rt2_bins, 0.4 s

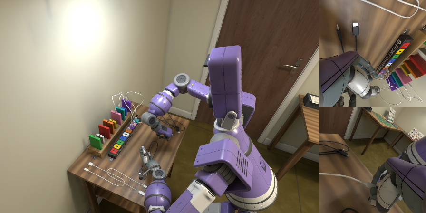R 378 -115 65, -1 -2 -100, -92 -39 2, 0, tips 17 36 105, 20 57 108, 7 45 63, -10 42 56. L 454 46 119, 67 -67 32, -18 27 95, 19, tips 15 -30 124, 24 -64 125, 6 -64 125, -10 -40 66. Base. Camera 175 666 1049, 24 -71 -66, -92 -38 8

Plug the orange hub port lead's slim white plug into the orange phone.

0 163 151 144 128 104 41 255 128 128 128 128 128 128 128 128 128 128 128 128 128 128 128 128 128 128 204 128 128 128 128 128 128 128 128 128 128 128 128 128 128 128
